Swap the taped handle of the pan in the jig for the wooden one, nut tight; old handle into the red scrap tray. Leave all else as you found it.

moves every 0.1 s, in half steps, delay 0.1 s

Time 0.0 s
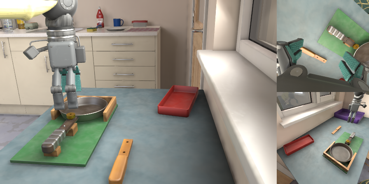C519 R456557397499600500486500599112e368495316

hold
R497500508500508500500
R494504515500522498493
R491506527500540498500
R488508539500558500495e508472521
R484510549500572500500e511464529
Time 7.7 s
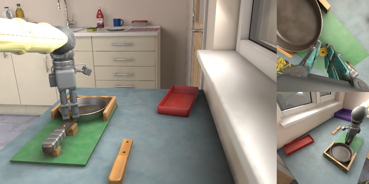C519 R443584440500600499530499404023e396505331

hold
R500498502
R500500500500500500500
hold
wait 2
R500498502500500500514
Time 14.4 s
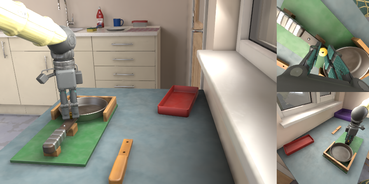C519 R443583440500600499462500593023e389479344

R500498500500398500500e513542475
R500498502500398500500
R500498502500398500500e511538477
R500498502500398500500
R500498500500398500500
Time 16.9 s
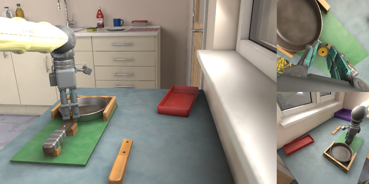C519 R443583440500600500529500404037e396505331

R500500502500552500500
R500500500500576500500
R498498500500594500500e493480505
R498498502500602500500
R500500502500602500500e493478507
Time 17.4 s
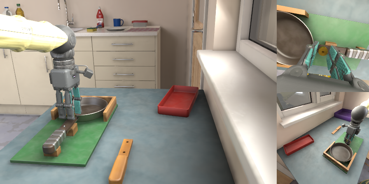C519 R443583440500600500464500407037e395502332

R500500502500602500500
R500500500500602500500e491474507
R500498500500604500500
R500498502500602500500e491470511
R500498502500602500500
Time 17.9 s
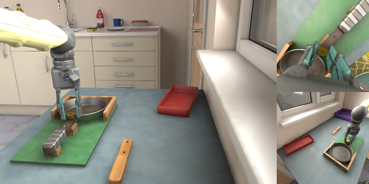C519 R443583440500600500402500479037e393494335

R500500500500602500500e490468515
R500500500500602500500
R500500502500602500500e488466517
R498498502500602500500
R498498502500602500500e488462521
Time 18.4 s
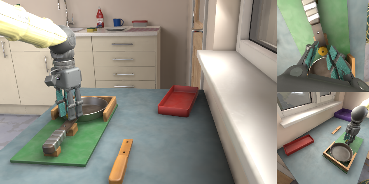C519 R443583440500600500428500570037e390485340

R500498500500602500500
R500502500500602500500e485458528
R500500502500602500500
R500498502500602500500e482454534
R500498502500604500500
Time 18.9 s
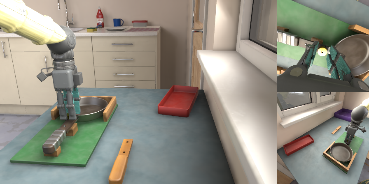C519 R443583440500600500509500600037e386473348

R500500500500602500500e481450544
R500498500500602500500
R498500500502602500500e478448554
R498500502500602500500e477450558
R500500502500600500500
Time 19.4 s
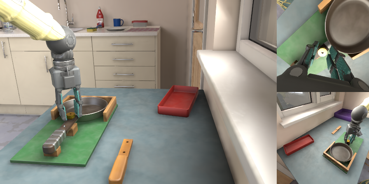C519 R443583440500600500592500538037e381459361

R502500502500592500500e477454566
R500498500500578500500
R500500498500558500500e485472545
R500498500500536500500
R500500502500518500500
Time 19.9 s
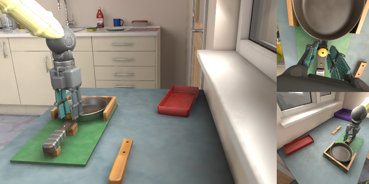C519 R443583440500600500594500467037e376448378

R498500500
hold
R500500500500498500483
hold
hold
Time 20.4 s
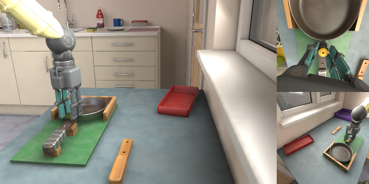C519 R443583440500600500593500462026e375447380

hold
hold
R500500502500500500494
hold
hold
R500498500500474500500e507512475
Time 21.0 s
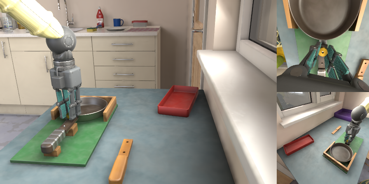C519 R443583440500600500593500462023e375447380

R500498500500444500500e516526451
R500500500500422500500e519540436
R500498500500406498500e522550428
R500498502500400500500e524554428
R500498500500398500500
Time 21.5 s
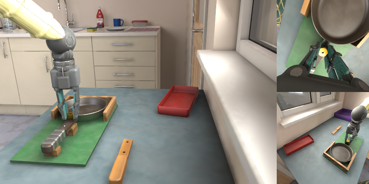C519 R443583440500600500600500509023e379455367

R500498500500398500500e523556438
R500498500500398500500
R500498500500398500500e520554448
R500498502500398498500
R500498502500398500500e519550460
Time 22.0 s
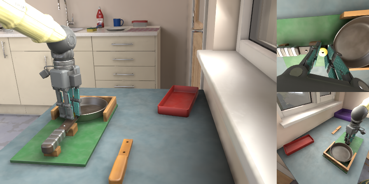C519 R443583440500600499539501592023e385470351

R502498502500398500500
R502500500502398500500e514546467
R500498500500398500500e513544469
R500498500500398498500
R500498500500398500500e511538477
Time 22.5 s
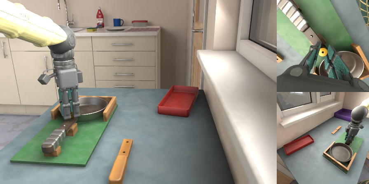C519 R443583440500600500453500588023e390483341

R500498500500398500500
R500498500500396500500e510536481
R500498502500398498500
R500498502500398498500e510532485
R500498502500398500500
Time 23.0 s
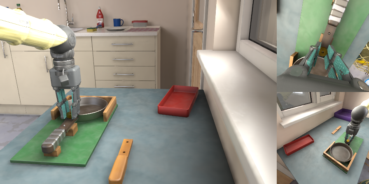C519 R443583440500600500400500509023e392492336

R500498500500398500500e508530487
R500498500500398498500
R500498500500398498500e506528487
R500498502500398500500
R500498502500400500500e507526491
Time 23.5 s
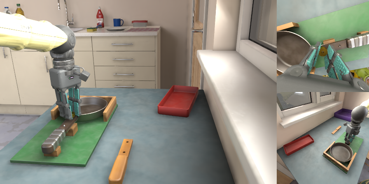C519 R443583440500600499445500416023e395500333

R500498500500408498500
R500498500502420500500
R500498500502442500500
R500498502500464500500e503512494
R500498502500482498500
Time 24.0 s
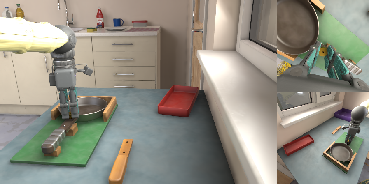C519 R443583440500600500522500402023e396505331

hold
hold
R500498500500500500514
hold
hold
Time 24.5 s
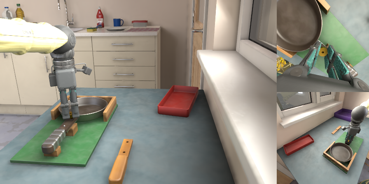C519 R443583440500600500529500404023e397506331

hold
R500500502500504500500
R500500502500526500500
R500498500500552500500
R498498500500576500500e495484506
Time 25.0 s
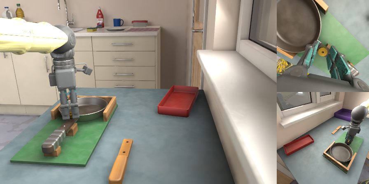C519 R443583440500600500521500402037e396505331

R498500502500594500500
R500500502502602500500e493478507
R500498502502604500500
R500498500500602500500e493476509
R500500500500602500500
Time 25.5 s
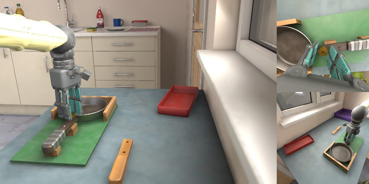C519 R443583440500600500438500421037e395499333

R500500502500602500500e493474511
R498498502500602500500
R500498500500602500500e490470513
R500498500500602500500
R500500502502604500500e490468515
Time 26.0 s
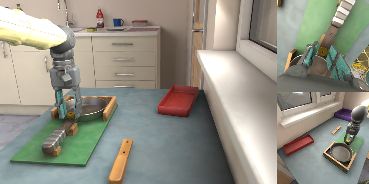C519 R443583440500600500400500508037e392492336

R500500502502602500500
R498500500500602500500e490466519
R498498500500602502500
R500500502500602500500e487460525
R500498502500602500500
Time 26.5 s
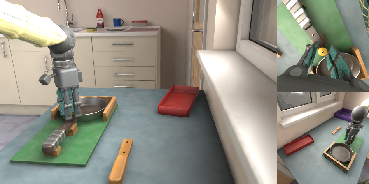C519 R443583440500600500452500588037e389482342

R500498502500602500500e483456530
R500498502500602500500
R500500500500602500500e482452538
R500500500500602500500
R498500502502602500500e481450546
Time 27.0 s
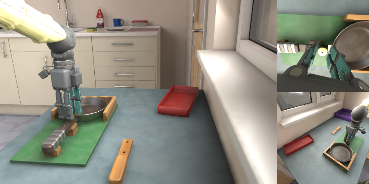C519 R443583440500600500547500588037e385469351

R500498502500602500500e478450550
R500498500500602500500
R500500502500602500500e477448564
R498498502500592500500
R500500500500578500500e482460556
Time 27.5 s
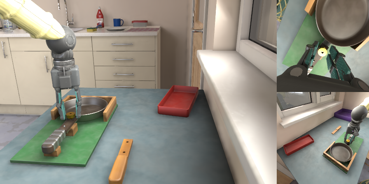C519 R443583440500600500598500519037e379455367

R500500500500556500500
R500500500500536500500
R500500500500518500500
hold
hold
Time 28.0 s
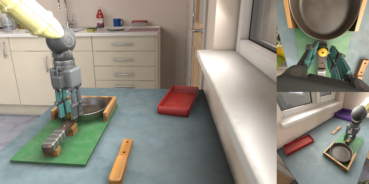C519 R443583440500600500593500462037e376448378

R500500500500500500483
hold
hold
hold
hold
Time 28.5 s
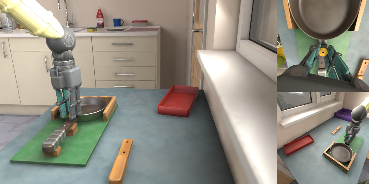C519 R443583440500600500592500462023e376448378

R498500500500500500495
hold
hold
hold
R500498502500472500500e509516475
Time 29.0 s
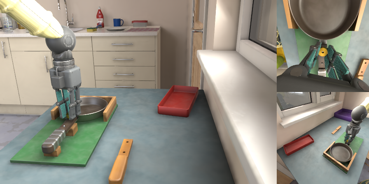C519 R443583440500600500592500462023e375447378

R500498500500444500500e516530451
R500498500500422500500e519542438
R500498500500406500500e524550430
R500498500500400500500e526556430
R500498500500398500500e523556434
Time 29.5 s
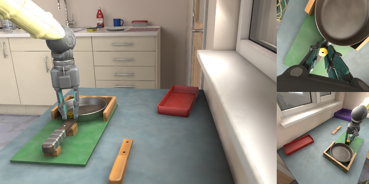C519 R443583440500600500596500528023e380456365

R500498502500398500500
R502498502500398500500e522554448
R502498502500398498500
R500500500502396500500e517552454
R500498500500398500500e517552458
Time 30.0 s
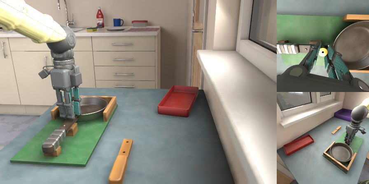C519 R443583440500600499530501595023e385471350

R500498500500398500500
R500498500500398500500e513544469
R500498502500398498500
R500498502500398500500e513540475
R500498502500398500500
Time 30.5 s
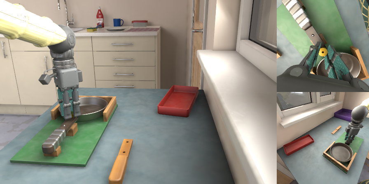C519 R443583440500600499437500577023e390483341

R500500500500398500500e510536479
R500498500500398500500
R500498500500396500500e510534483
R500498502500396498500
R500498500500398498500e508530485
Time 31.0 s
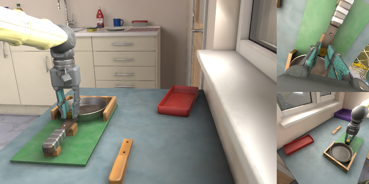C519 R443583440500600499401500489023e393493336

R500498500500398500500
R500498500500398500500e508530487
R500498502500398500500
R500498502500398500500e505526489
R500498502502398498500
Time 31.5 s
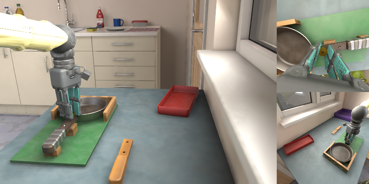C519 R443583440499600499454499411023e395500333

R500498500502408498500
R500498500500422500500e505520492
R500498502500442500500
R500498502502462500500
R500498500500482500500
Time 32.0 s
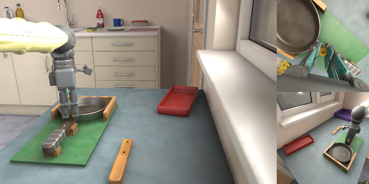C519 R443583440500600500525500403023e397506331

hold
hold
R500498500500500498514
hold
hold
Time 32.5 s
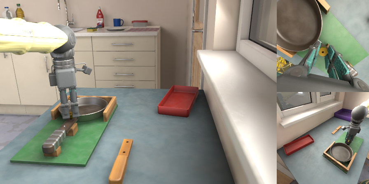C519 R443583440500600500529500404033e397506331

hold
R500500502500504500500
R500500502500526500500
R500500502500552500500
R498498502502576500500e496488504
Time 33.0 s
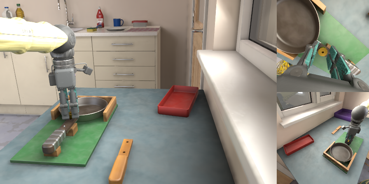C519 R443583440500600500515500401037e396505331

R498498500502594500500
R500500500500602500500e495480508
R500498502500604502500
R500498502500602500500e493476507
R500498500500602500500
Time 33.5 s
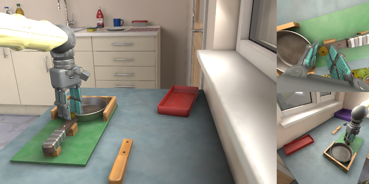C519 R443582440500600500431500428037e395500333

R500500500502602500500
R500500502500602500500e491472511
R498498502500602500500
R500500500500602500500e490470513
R500498500500602500500
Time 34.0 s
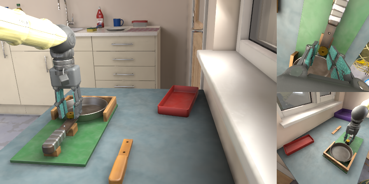C519 R443583440500600500400500508037e392492336

R500500502500602500500e492468517
R500500502500604500500
R498500500502602500500e488464521
R498498502502602500500
R500498502500602500500e487460527
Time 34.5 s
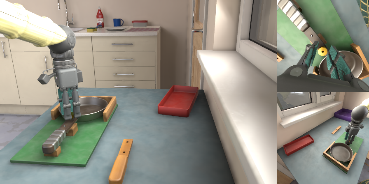C519 R443583440500600500461500592037e389483341

R500498502500602500500
R500500500500602500500e484456532
R500498500500602500500
R500500500500604502500e481452540
R500500502500602500500
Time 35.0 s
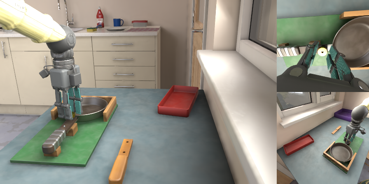C519 R443583440500600500556500583037e385470350

R500500500500602500500e478448550
R498498502500602500500
R500500502500600500500e477448560
R500500502500592500500
R500500500500578500500e480462552
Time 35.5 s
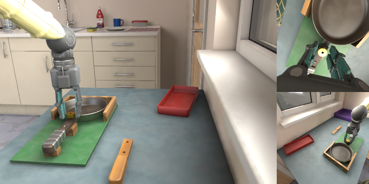C519 R443583440500600500600500501037e379456365

R500498500500556500500
R498500500500536500500
R500500500500518500500
hold
hold
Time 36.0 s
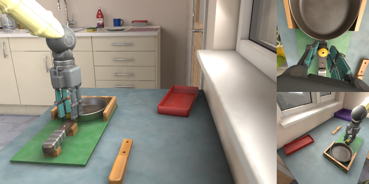C519 R443583440500600500592500462037e376449376

R500500502500500498483
hold
hold
hold
hold
R500498500500500502495
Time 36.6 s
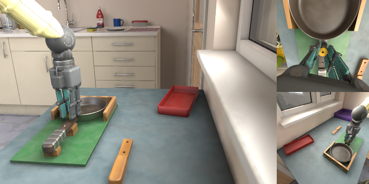C519 R443583440501600500592499462023e376448376

hold
hold
R498500500500472500500e509516473
R498498500500442500500
R500498498500420500500e521542436
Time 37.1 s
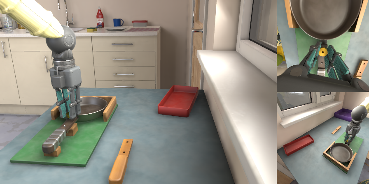C519 R443583440500600500595500470023e376450374

R500498500500404500500e526554428
R500498502500398500500e526558430
R500498500500398500500
R500498500500396500500e522556444
R502498502500396500500e522558446
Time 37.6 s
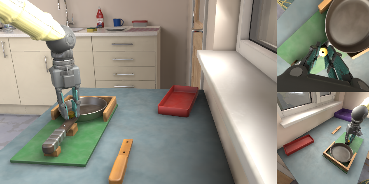C519 R443583440500600500588500547023e382463357

R502500500500396500500
R500498500500396500500e517550460
R500498502500396498500
R500500500500396500500e516546468
R500498500500396500500
